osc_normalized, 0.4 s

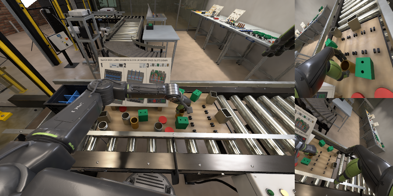R 404 -295 436, 0 0 -100, 100 0 0, 96, tips 15 -12 123, 21 106 124, 4 106 125, -13 107 122, -28 104 102. L 490 -131 60, 1 0 -100, -62 78 0, 38, tips 15 -20 124, 24 -73 125, 6 -74 125, -10 -40 60, -21 -40 54. Base. Head 10 47. Camera 102 11 559, 67 12 -73, 17 -98 0

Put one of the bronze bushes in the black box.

[0.003, 0.000, -0.001, 0.000, 0.000, 0.000, -1.00, 0.000, 0.000, 0.000, 0.000, 0.000, 0.000, 0.000, 0.000, 0.000, 0.000, 0.000, 0.000, 0.000, 0.000, 0.000, 0.001, -0.001, 0.143, 0.000, 0.000, 0.000, 0.53, 0.000, 0.000, 0.000, 0.000, 0.000, 0.000, 0.000, 0.000, 0.000, 0.001, -0.006, -0.014, -0.004, 0.001, -0.014, 0.000, 0.000, 0.000, 0.000, 0.000]
